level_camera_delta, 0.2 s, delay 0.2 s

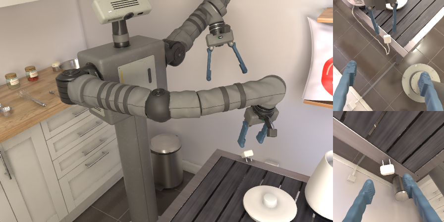R 262 620 896, -10 94 33, -97 -1 -26, 58. L 202 432 1077, 14 90 -41, -99 14 -4, 124. Camera 1619, -3 47 88, 100 7 0

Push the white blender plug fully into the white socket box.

R493561523496499497500 L500500500
